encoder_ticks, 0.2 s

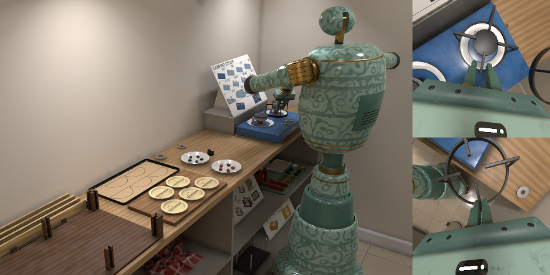R joints 33 81 -40 123 110 -86 -4, 363 -342 1018, 11 24 -97, 91 -41 0, 5. L joints 72 4 -91 93 70 -92 96, 455 -91 977, 43 -19 -88, -41 -91 0, 20. Torso joints 415. Base. Camera -1162 1623 1706, 75 -55 -37, -59 -81 0
2426,2966,1595,3443,3299,1067,2007,5,2872,2097,1008,3108,2847,998,3137,20,415,0,0,2048

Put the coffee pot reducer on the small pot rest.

2462,2959,1604,3462,3335,1018,2051,0,2895,2123,1020,3158,2887,953,3179,60,415,0,0,2048
